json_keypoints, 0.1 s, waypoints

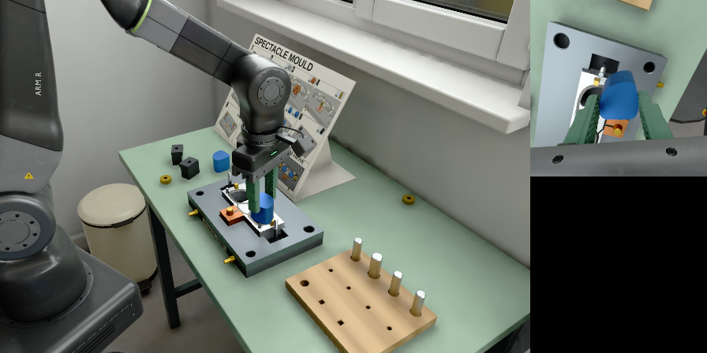R 371 -259 124, 0 0 -100, -100 4 0, 40. Camera -166 -630 611, 69 47 -56, 56 -83 0
{"arm": {"points": [371.5, -258.4, 244.0, 401.2, -259.9, 123.9, 341.4, -257.6, 124.0]}}

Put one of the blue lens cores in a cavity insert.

{"arm": {"points": [403.9, -236.6, 244.0, 428.0, -244.5, 124.0, 380.8, -228.0, 123.9]}}
